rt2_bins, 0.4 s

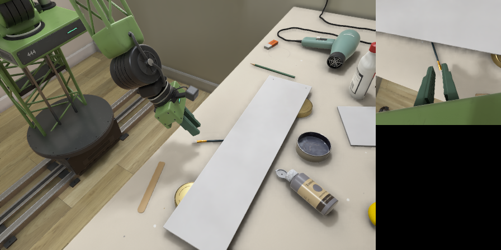R 986 -65 48, 46 25 -85, 49 -87 1, 17. Camera 1303 -467 603, -46 53 -72, 81 58 -9

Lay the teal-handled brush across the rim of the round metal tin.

0 132 127 117 126 134 143 214
